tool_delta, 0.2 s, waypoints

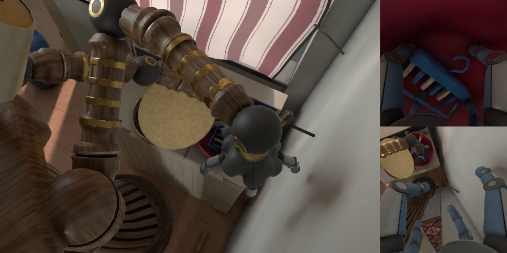R 139 789 214, 11 99 3, -1 4 -100, 67, tips 0 -60 179, 109 0 179, 0 27 179, -109 0 179. L 193 1502 567, 0 100 1, 89 1 -46, 168, tips 0 93 180, 98 0 181, 0 -94 179, -98 0 181. Camera 1532, 0 92 38, 100 0 0

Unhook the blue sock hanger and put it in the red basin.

R500500500500500500499t500500500m500500500 L500500501500500500504t500503500i502500500m500498500r498500500
